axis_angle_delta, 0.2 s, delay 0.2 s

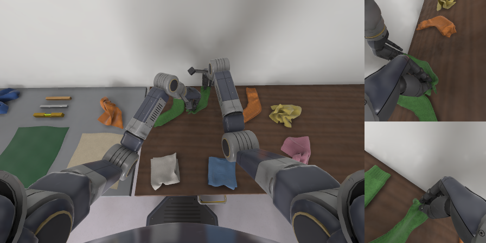R 695 -124 895, 0 0 -100, 100 1 0, 0, tips 15 39 125, 22 51 126, 5 50 126, -12 47 122, -27 49 109. L 545 -48 898, 0 0 -100, -57 82 0, 0, tips 16 -40 125, 22 -51 126, 5 -49 125, -13 -47 122, -27 -49 110. Base. Head 0 57. Camera 104 -1 1470, 54 0 -84, 0 -100 0

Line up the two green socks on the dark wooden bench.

right position: 0.0 2.7 0.0; rotation: -0.97 -0.07 -0.22 0.1; thumb: 0.6 4.0 -2.3; index: -0.3 -2.5 -1.3; middle: 0.0 -1.3 -0.7; ring: 0.0 0.0 0.0; little: 0.0 0.0 0.0
left position: 0.0 2.8 0.0; rotation: -0.15 0.68 -0.72 0.1; thumb: 0.5 -4.2 -2.4; index: -0.4 2.6 -1.3; middle: 0.0 1.0 -0.6; little: 0.0 0.0 0.0
base: 0.0 0.0 0.0
